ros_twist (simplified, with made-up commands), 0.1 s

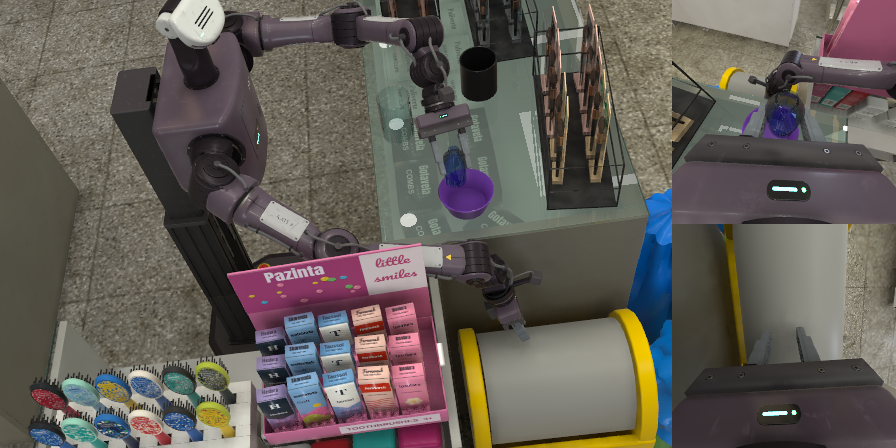R 695 -405 810, 34 -21 -92, 8 -97 25, 35. L 579 -202 1172, 15 -75 -64, -98 -21 1, 44. Camera 548 -1291 2503, -13 58 -80, 99 -1 -17

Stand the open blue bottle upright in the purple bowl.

right_twist: {linear: {x: 0.035, y: 0.001, z: 0.159}, angular: {x: 0.00, y: 0.00, z: 0.00}}
right_gripper: {position: 0.070}
left_twist: {linear: {x: 0.053, y: 0.063, z: -0.066}, angular: {x: 0.01, y: 0.04, z: -0.06}}
left_gripper: {position: 0.034}
